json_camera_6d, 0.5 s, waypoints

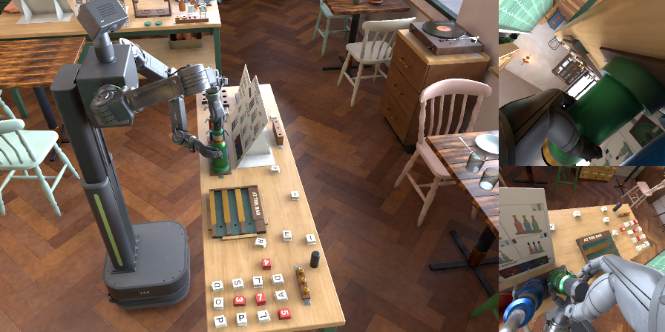R -144 -208 1779, -26 40 88, 50 84 -23, 48, tips 13 9 105, 20 70 105, 6 71 105, -8 34 54, -18 33 48. L -141 -74 1899, 99 -8 9, -12 -66 74, 69, tips 13 0 104, 17 -85 106, 3 -78 106, -11 -79 102, -25 -77 91. Base. Camera 1312, -1 -75 -66
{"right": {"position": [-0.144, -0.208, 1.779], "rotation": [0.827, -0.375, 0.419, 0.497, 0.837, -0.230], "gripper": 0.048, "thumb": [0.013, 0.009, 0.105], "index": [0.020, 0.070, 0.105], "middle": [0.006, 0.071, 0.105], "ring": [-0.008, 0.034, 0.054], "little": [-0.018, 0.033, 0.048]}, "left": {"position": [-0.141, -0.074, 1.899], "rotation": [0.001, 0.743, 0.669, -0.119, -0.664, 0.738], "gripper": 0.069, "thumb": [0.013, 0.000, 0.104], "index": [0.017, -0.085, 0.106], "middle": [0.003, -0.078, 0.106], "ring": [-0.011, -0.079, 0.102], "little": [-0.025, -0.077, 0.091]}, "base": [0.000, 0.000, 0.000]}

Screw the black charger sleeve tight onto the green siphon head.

{"right": {"position": [-0.144, -0.254, 1.738], "rotation": [0.669, -0.495, 0.554, 0.656, 0.744, -0.127], "gripper": 0.046, "thumb": [0.013, 0.010, 0.105], "index": [0.020, 0.069, 0.105], "middle": [0.006, 0.069, 0.105], "ring": [-0.008, 0.034, 0.055], "little": [-0.017, 0.033, 0.049]}, "left": {"position": [-0.140, -0.074, 1.899], "rotation": [0.001, 0.743, 0.669, -0.292, -0.640, 0.711], "gripper": 0.053, "thumb": [0.014, -0.027, 0.103], "index": [0.016, -0.079, 0.107], "middle": [0.003, -0.071, 0.106], "ring": [-0.011, -0.075, 0.103], "little": [-0.020, -0.076, 0.091]}, "base": [0.000, 0.000, 0.000]}
